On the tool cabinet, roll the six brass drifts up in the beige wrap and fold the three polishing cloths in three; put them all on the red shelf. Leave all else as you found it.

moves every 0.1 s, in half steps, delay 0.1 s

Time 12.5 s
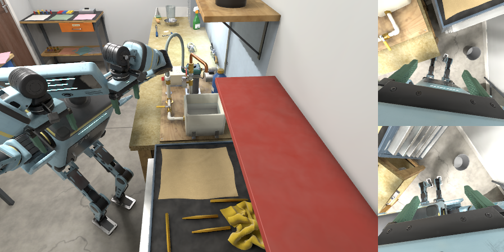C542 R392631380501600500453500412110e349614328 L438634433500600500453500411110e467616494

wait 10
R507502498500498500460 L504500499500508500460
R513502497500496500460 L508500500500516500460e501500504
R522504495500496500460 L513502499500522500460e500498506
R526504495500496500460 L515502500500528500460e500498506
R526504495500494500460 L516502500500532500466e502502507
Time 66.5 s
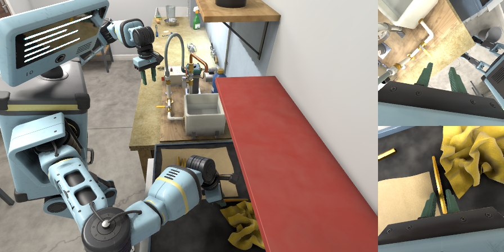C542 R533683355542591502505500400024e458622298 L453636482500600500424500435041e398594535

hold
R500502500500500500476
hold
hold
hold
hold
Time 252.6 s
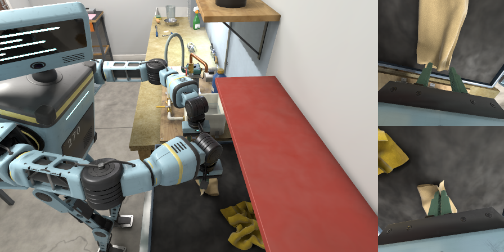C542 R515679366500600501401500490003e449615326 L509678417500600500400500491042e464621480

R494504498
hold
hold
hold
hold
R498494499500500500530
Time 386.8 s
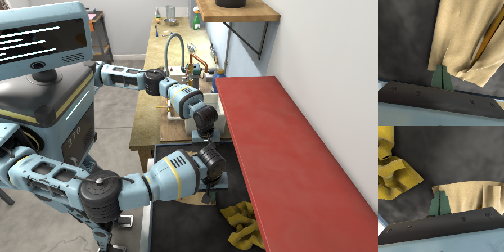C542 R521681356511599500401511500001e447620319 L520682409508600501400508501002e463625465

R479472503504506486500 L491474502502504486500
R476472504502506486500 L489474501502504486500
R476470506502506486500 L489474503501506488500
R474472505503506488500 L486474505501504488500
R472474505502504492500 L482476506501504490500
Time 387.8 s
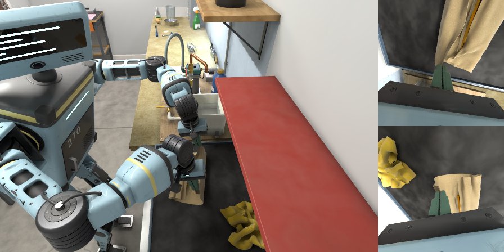C542 R506667359529596502405528509001e437612301 L511669411528596502404527509002e464616480

R465484505501502496500 L471486507501504496500
R465488507501504498500 L471488507501502496500
R463492507 L471492507501502498500
R461496506 L469496506
R461500506501500502500 L467500506501502502500
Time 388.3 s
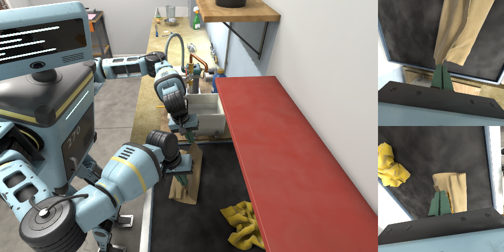C542 R496664360530595502405530511001e433611297 L503666413530595502405530511002e463614486

R461504506e489490489 L467502506501500504500
R461506506501502504500e492494492 L470504504
R461504506e490498489 L470506504499502502500
R459510506 L468508504
R462510504499500502500 L470508504501502504500
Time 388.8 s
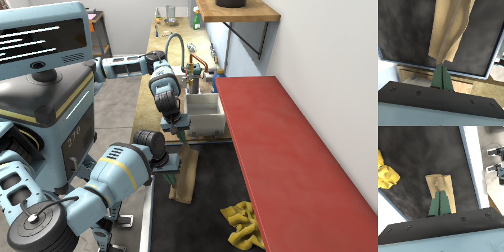C542 R485665362528596502405528512001e431610294 L494667414528596502405528512002e463615489

R464516505499502504500 L470512504
R465520505501502504500 L470516504501502504500
R465522505501502504500 L470518504
R468524504499502504500 L472520505499502504500e498504508
R470526504499502504500 L474524505499502504500
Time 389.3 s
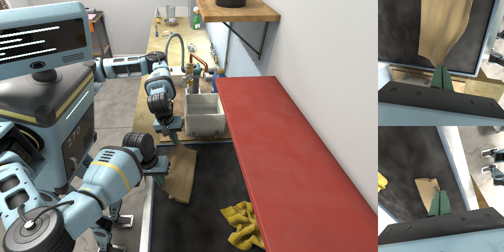C542 R476671363525597501404524514001e429612292 L486672416525597502404524514002e462617491

R472528505501500504500 L476526504501500504500
R478528505501500504500 L479526503500500506500
R483524502501500504500 L484520500
R487518501499500504500 L489516501499500504500
R492514500 L493512502
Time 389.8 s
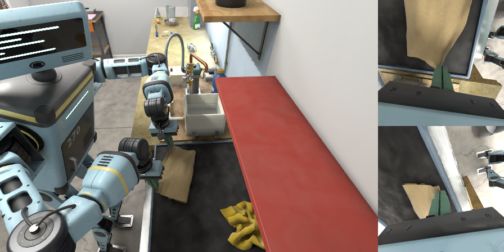C542 R470677364521598502403521514001e429615292 L481678416521598501403521514002e462620492

R496506501 L498506501
L498502499
R500500500
hold
hold
hold
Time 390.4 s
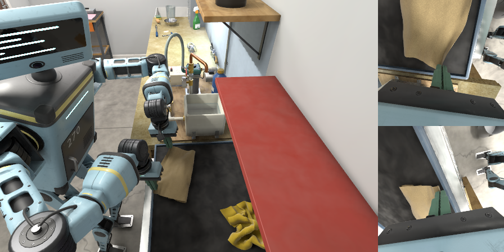C542 R470678364521598501403521514001e429616292 L481678416521598501403520514002e462620492

hold
hold
hold
hold
hold
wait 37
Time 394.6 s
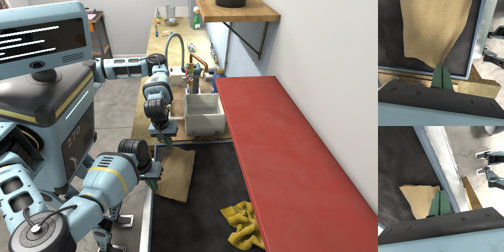C542 R470678364521598501403521514001e429616292 L481678416521598501403520514002e462620492

hold
R498500499 L498502499
R496500501 L496502501501500498500
R496500501 L494502500
R496500501501500498500 L494502500501500498500
R494502500501502496500 L492504500501500498500
R491502502 L490504499501500496500
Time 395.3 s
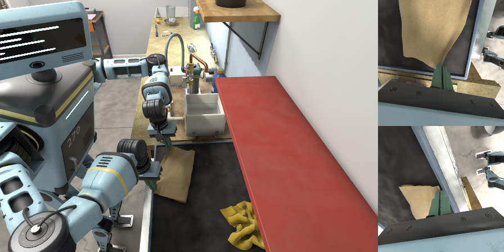C542 R469678364522598501403522514001e429616291 L479679417522598502403522514002e462621492

R491502502501500498500 L492502500
R496500501 L494502500
R496500501 L496502501
L498502499501500498500
R498500499501500498500
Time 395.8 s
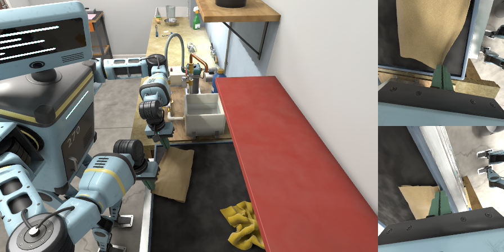C542 R467679365523597502404523514001e429616291 L477680417524597502404523514002e462621492

L498500499
hold
hold
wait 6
L498500499
L496500499
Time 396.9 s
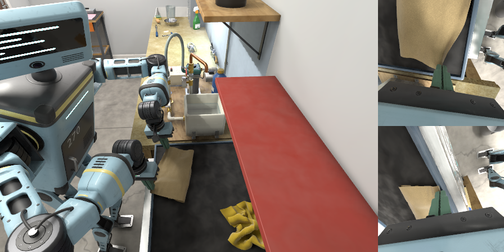C542 R467679365524597502404523514001e428616291 L477680416524597502404524514002e462621492

L492498500
L490498499498502499500
R499500502 L490498499
L490500499
L494500500
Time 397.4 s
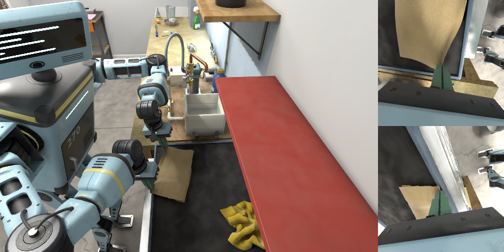C542 R467679365524597502404523514001e429616291 L475680416524597501404524515002e462621492

R498500499 L496500501
L498500499499500502500
R500500500498500499500 L498500499
hold
hold
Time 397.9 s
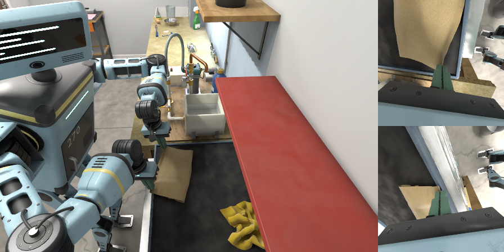C542 R466679365524597501404524514001e429616291 L474680416524597501404523514002e462621493

hold
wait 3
R500500500500500500520 L500500500500500500521
hold
hold
hold
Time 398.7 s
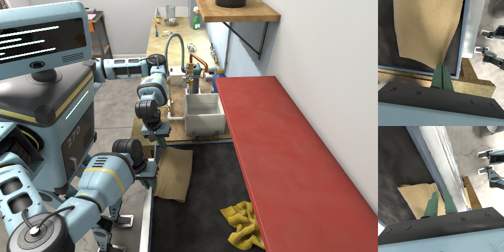C542 R467679365524597501404524514021e429616291 L474680416524597501404523514002e462621493

hold
hold
hold
hold
R500498500 L500496500
R498492499499500502500 L500492500
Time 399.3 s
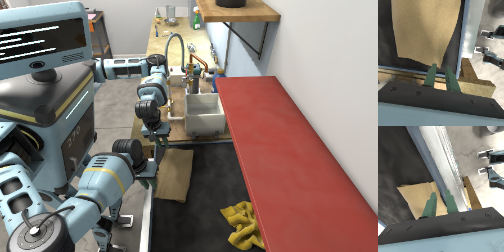C542 R467679365524597501404524514021e429616291 L474679416524597501404523514023e462621493

R498486499501500502500 L498486499502500501500
R498480499501500502500 L498482501501500502500
R496476499 L498478499
R496476501499500504500e500480500 L498476499501500502500
R498478501 L496478499
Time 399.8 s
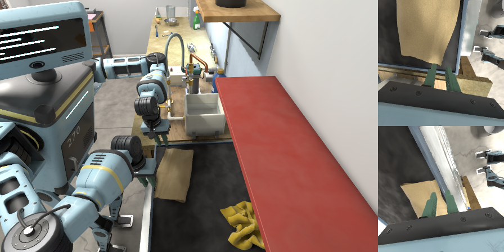C542 R466673365522598501403521514021e428613291 L473674416522598502403522515023e462618492

R500484500499500502500 L498486499499498502500
R500492500 L500492500
Le500490500
R500498500
hold
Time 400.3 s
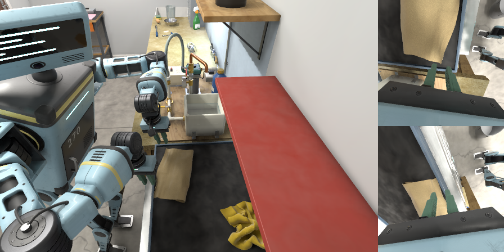C542 R465671365521598501403520514021e428612291 L473672416521598502403521514023e462616492

hold
R509500498501500504540 L509498498499502504540
R519498497500500506540 L519496497500502506540
R530496496500500508540 L530496496500500508540
R537496493499500510538 L535496493499500510540
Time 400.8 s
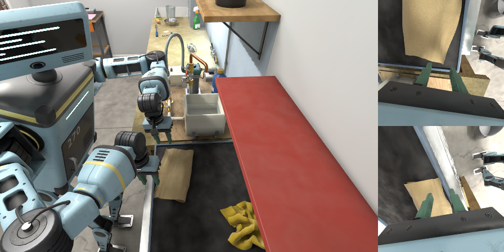C542 R469670364517599501402516514054e429611292 L477671416517598502403517515058e462616492

R541496492499500512500 L537494493499500512528
R543498495499498512500 L539494492499500512500
R543500495499498510500 L541498492499500512500
R543504493499500510500 L541502492499500510500
R543506493500500508500 L541504494500500508500
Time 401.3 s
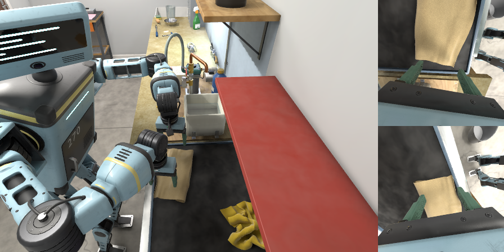C542 R481670362506600501401506514078e434612298 L488671414506600501401506515086e463618487

R541510492500500506500 L541508494500500506500
R537510493498500506500 L537510493498500506500
R531510494498500506500e513498520 L531510494499500504500
R523508498 L522508495499500502500
R517504498499500502500 L515506498499500502500
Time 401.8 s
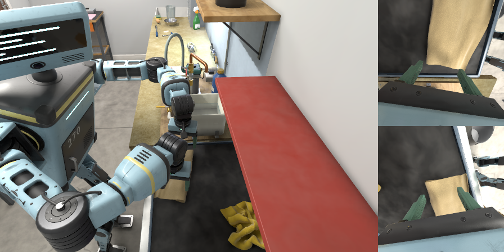C542 R490672361500600500401500513078e438613303 L497673412501600500401501515086e464620482

hold
R502502499
L500498500
hold
R500500500500502500503 L502500501500500500494
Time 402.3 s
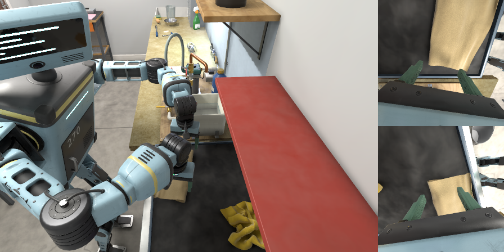C542 R491673361500600500401500513078e439613304 L497673412500600500401500515086e464620481

R500506500 L502506501
R500512500500500500496 L500514500
R501520498500500500500 L500520500
R501522498501502498500 L500524500
R501524498 L500526500
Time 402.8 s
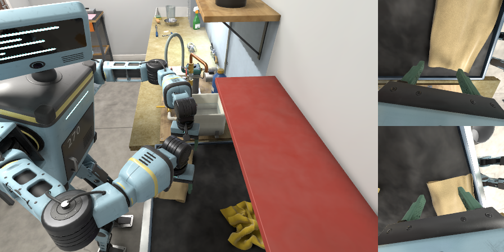C542 R491677360500600500401500515081e439615304 L498677412500600500401500515080e464622481

R501526498500502500505 L500526500500498500500
R501524498 L502524501
R500520500 L502522501
R500514500 L500516500e500500500
R501510498500502500500 L500510500
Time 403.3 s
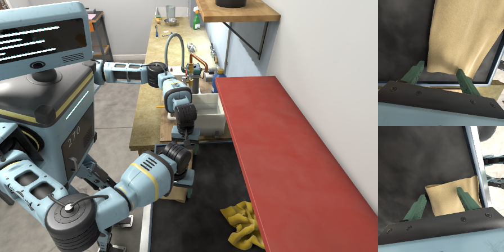C542 R491682360500600500401500515076e439618304 L498683412500600500401500514080e464625481

R501506498 L500504500
hold
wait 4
L500502500
L500504500
L500506500
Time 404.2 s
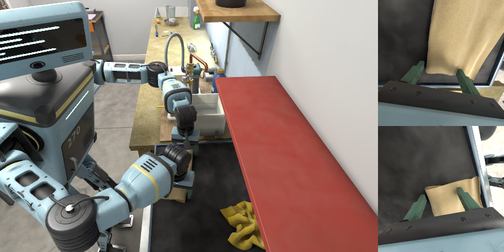C542 R492683360500600500401500516076e439619303 L498684412500600500401500514080e464625481

L500504500
L500504500
L500504500
L500506500
hold
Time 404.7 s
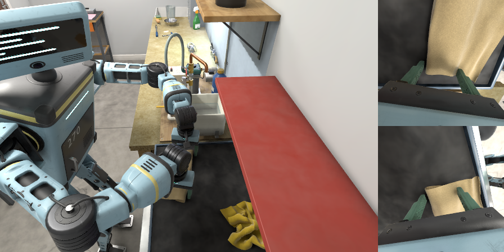C542 R492683360500600500401500516076e439619303 L498685412500600500401500514080e464626481

L500500500
hold
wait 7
R500502500
R500504500
R500506500
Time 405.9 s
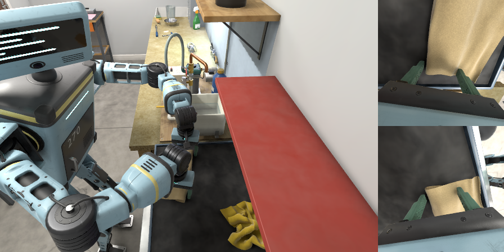C542 R492683360500600500401500516076e439619303 L498685412500600500401500514080e464626481

R500506500
R500504500
R500504500
R500504500
R500506500
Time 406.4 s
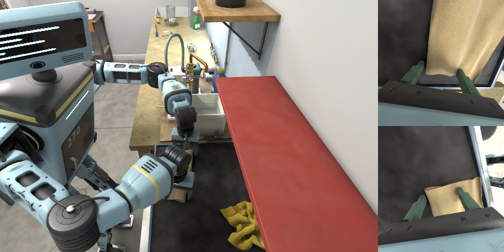C542 R492685360500600500401500516076e439619304 L498685412500600500401500514080e464626481

R500500500
hold
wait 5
R500500500500500500486 L500500500500500500482
hold
hold
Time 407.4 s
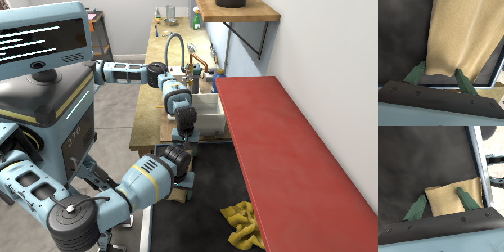C542 R491684360500600500401500516062e439619304 L498685412500600500401500514062e464626481

hold
R500502500 L500502500
R500504500 L500504500
hold
L500506500
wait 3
R500504500500500500490 L500506500500500500490
R500504500500500500490 L500504500500500500490
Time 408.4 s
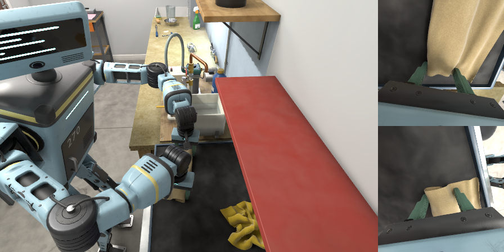C542 R491685360500600501401500516058e439619304 L498685412499600500401499514060e464626481

R500504500500500500490 L502504501501500498490
R502504499500500500493 L502504501501500498493
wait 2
L502502501
R502502501
L502504501
R501502498501500498504 L502504501500500500504
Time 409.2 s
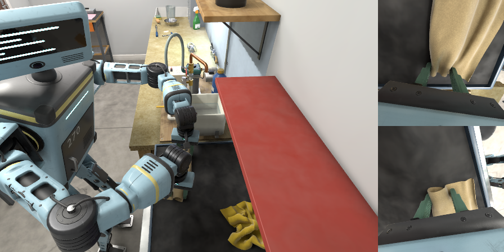C542 R491685360499600501401499516045e439619304 L498685412500600500401500514045e464626481

hold
L500504500500500500497
R502504501500500500497
hold
hold
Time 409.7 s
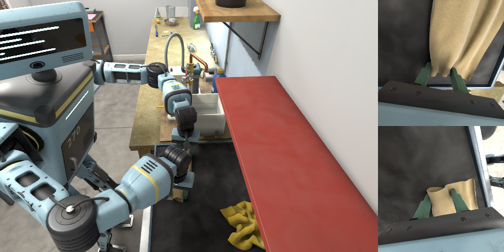C542 R491685360500600501401500516046e439620303 L498685412499600500401499514046e464626480

hold
hold
R500504500498500499490 L500504500500500500490
R500502500498500499490 L500504500500500500490
R502502501500500500495 L502504501501500498493
R502504501
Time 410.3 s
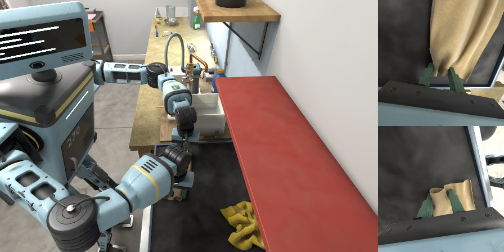C542 R491684360499600500401499516031e439619304 L498685412500600500401500514032e464626480

hold
hold
hold
hold
hold
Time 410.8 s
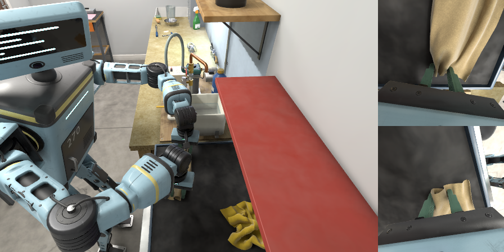C542 R491684360499600501401499516031e439619304 L498685412500600500401500514032e464626480

hold
hold
hold
R501504498501500498490 L502504501500500500490
R501502498501500498490
R502504499500500500490 L501504502500500500495
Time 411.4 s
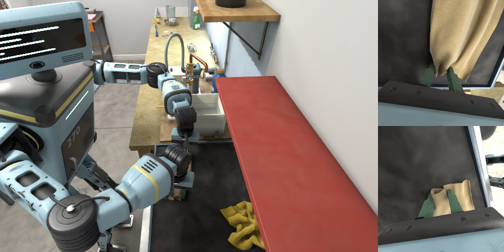C542 R491684360500600501401500516022e439619303 L498685412500600500401500514022e464626480

L501506502
hold
L502504501
hold
hold
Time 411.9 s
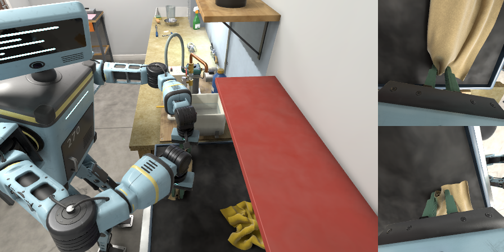C542 R491684360500600501401500516020e439620304 L498685412500600500401500514020e464626480

hold
R500502500500500500490 L502504501500500500490
hold
R502504499
L499504502
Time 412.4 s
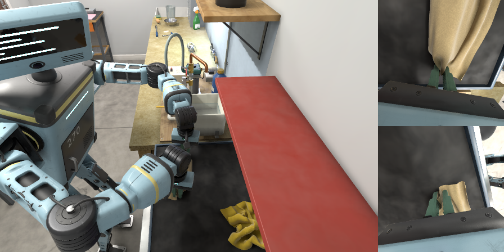C542 R491684360500600501401499516010e439620304 L498685412499600500401499514011e464626480

hold
L501506502
hold
hold
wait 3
R501504498498500499495 L501504502500500500495
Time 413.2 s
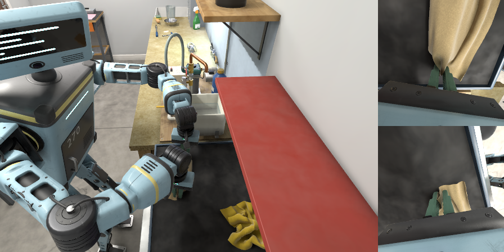C542 R491684360500600501401499516010e439620304 L498685412500600500401500514011e464626481

R501504498498500499495 L501504502500500500495
hold
L501506502
hold
L501504502502500501490
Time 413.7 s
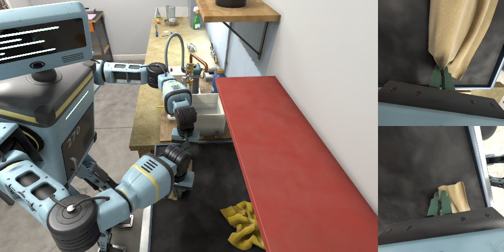C542 R491684360500600501401500516005e439619304 L498685412500600499401500514006e464626481

R501504496500500500490
hold
L501506504
hold
L501504504
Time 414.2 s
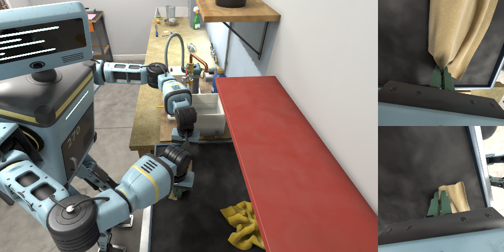C542 R491684360500600501401500516004e439620304 L498685412500600500401500514005e464626480

hold
hold
hold
hold
hold
